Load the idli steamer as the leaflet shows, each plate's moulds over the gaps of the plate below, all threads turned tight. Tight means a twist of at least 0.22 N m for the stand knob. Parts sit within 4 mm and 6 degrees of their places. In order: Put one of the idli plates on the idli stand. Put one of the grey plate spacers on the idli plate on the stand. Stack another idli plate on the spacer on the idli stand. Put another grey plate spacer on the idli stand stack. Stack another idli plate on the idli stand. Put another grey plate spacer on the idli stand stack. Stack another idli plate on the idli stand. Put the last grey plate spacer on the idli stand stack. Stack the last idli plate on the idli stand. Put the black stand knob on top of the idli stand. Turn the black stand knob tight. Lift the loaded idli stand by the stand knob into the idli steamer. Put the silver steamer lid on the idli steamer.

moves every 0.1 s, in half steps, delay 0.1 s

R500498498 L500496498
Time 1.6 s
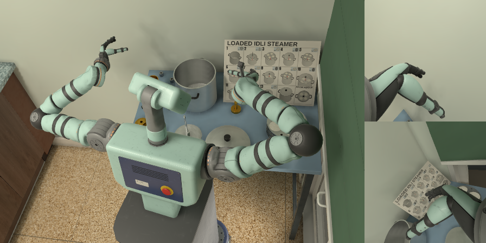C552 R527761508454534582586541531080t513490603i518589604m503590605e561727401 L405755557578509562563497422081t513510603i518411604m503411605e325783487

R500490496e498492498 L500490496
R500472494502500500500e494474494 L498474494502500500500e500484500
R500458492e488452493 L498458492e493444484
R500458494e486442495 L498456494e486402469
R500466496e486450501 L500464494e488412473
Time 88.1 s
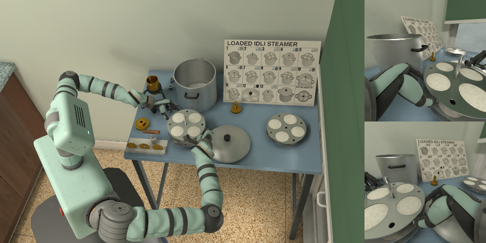C552 R481835489453571553574498567028t512511605i513567605m505537562e488796376 L453835519550571450428502431028t513489604i513433605m505464562e344784537

R504502494 L496500500
R506498492 L494496502t500499500
R505494490 L492494504t499500500
R505494488 L490494507
R507494488 L490492507
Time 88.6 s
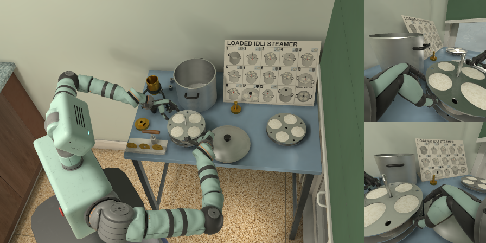C552 R482835488453571553574498567028t512511605i513567605m505537562e489796375 L451835521550571450428502431028t513489604i513433605m505464562e343783537

hold
L498496498
R500496498
hold
R500494496 L498494498
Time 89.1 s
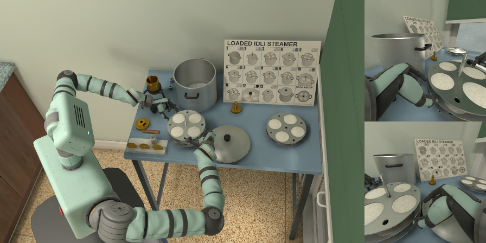C552 R483835487453571553574498567028t512511605i513567605m505537562e489795374 L451835522550571450428502431028t513489604i513433605m505464562e342782537

R504488492 L492482504
R509478485 L487464511t500499500
R509464485e513466491 L487440509500498500500
R507454488 L490418505500496500500
R504454492 L494404506498492498500t500495500i500505500
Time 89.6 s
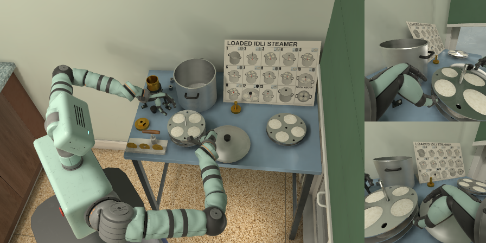C552 R485828485454571553574498567028t512511605i513567605m505537562e492789372 L448823524551571451429502429028t513488604i513433605m505464562e339771538

R502464494 L495402518498490498500t500498500i500502500
R500478496 L495426548498488498500t500496500i500504500
L491458579498488498500t500501500i500499500
L490480597498488498500
L488492605498490498500
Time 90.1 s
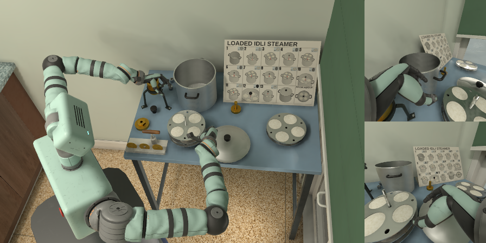C552 R486824484453571553574498567028t512511605i513567605m505537562e492786371 L447807541557569455437501422024t513486605i513435605m505464562e336758537

L488498605500490498500
L488498603500488498500
L488508601498488498500
L488522599498488498500
L489540591500488498500
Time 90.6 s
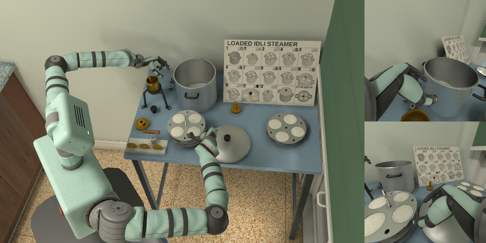C552 R486824484453571553574498567028t512511605i513567605m505537562e492786371 L444809570562567460446500416025t513487605i513435605m505464562e339763538

L491556581500488498500
L490574569500488498500e532572502
L491586557500488498500e536576498
L495588546500488498500
L496584540500490498500
